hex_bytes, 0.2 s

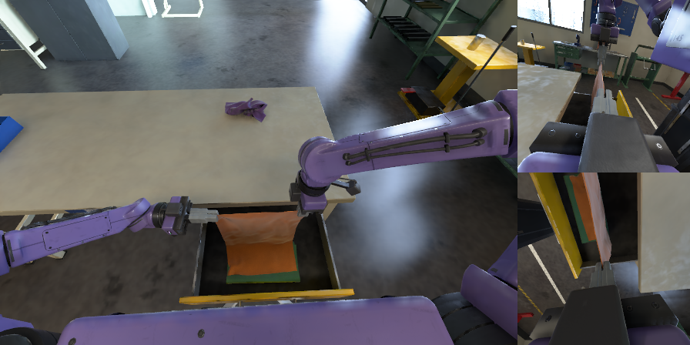R 120 500 229, 0 100 -6, -4 6 100, 2. L -125 512 220, 100 0 -2, -2 -1 -100, 2. Base. Head -3 54. Camera 1475, 0 81 58, 100 0 0

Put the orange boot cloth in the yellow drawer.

7FB8558D87D28167FBFEB72A7AD807854810811FFF800800800800800
